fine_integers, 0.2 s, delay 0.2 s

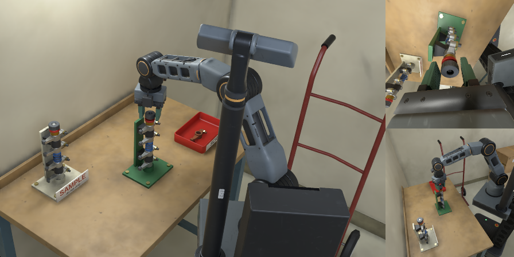R 379 380 253, 0 -1 -100, -16 -99 1, 44. Base. Camera -984 293 1202, 81 -4 -59, 2 -100 8
37864,37995,25345,31199,-2531,-18,4432,0,0,0

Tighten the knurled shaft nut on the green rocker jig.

37885,37995,25427,29817,9716,-31,4432,8,4,-2
